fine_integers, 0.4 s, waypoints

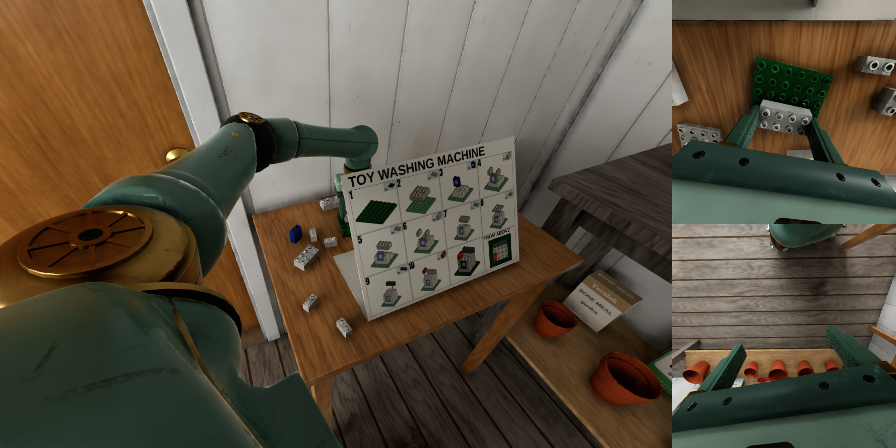R 431 -227 965, 0 0 -100, 0 100 0, 110. L 546 538 790, 1 0 -100, -90 43 -1, 62. Base. Head 55 42. Camera 150 69 1296, 43 61 -67, 82 -57 0
43053,-22729,96517,1,-31404,1,11000,54604,53815,79004,-16762,26470,-65,6248,0,0,0,9588,7319

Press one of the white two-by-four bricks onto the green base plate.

43055,-22740,96510,1,-31409,0,11000,54515,53775,77454,-16755,26463,-64,5244,-1,0,1,9579,7319
